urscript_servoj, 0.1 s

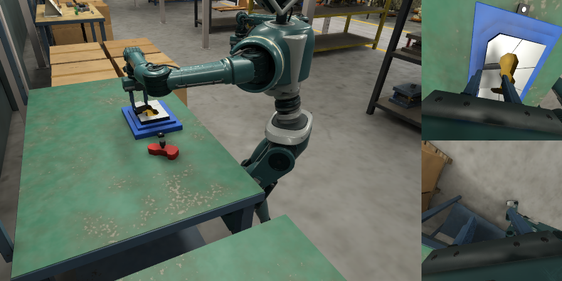R joints 97 95 -92 120 -88 95 -74, 322 -429 138, 0 -1 -100, -99 -16 0, 70. L joints 83 39 -84 81 -95 91 2, 535 221 85, -2 0 -100, -64 -76 1, 43. Torso joints 409. Base. Camera -203 1137 632, 34 -77 -54, -91 -41 1
servoj([1.6846, 1.6542, -1.6006, 2.1020, -1.5428, 1.6539, -1.2850]) # right
rq_move(92) # right
servoj([1.4421, 0.6759, -1.4678, 1.4190, -1.6662, 1.5921, 0.0377]) # left
rq_move(155) # left
set_torso([0.409])
set_base([0.000, 0.000, 0.0000])

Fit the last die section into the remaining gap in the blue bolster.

servoj([1.6845, 1.6553, -1.6008, 2.1027, -1.5429, 1.6533, -1.2854]) # right
servoj([1.4376, 0.6713, -1.4700, 1.4102, -1.6667, 1.5916, 0.0338]) # left
rq_move(178) # left
set_base([0.000, 0.000, 0.0003])
